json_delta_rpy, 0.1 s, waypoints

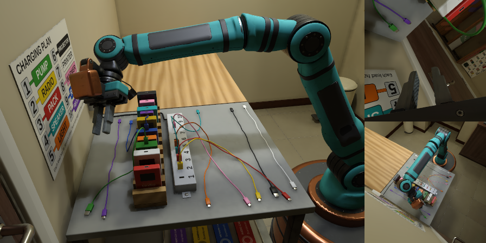R 937 151 1008, 14 77 -62, -88 39 28, 22. Base. Camera 774 773 1399, -6 -85 -53, -99 10 -4

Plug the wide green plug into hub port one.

{"arm": {"position": {"x": 35.5, "y": 6.4, "z": -47.2}, "rotation": {"roll": -1.9, "pitch": -14.0, "yaw": 10.0}}, "base": {"forward": 0.1, "left": 0.1, "turn_left": 0.0}}
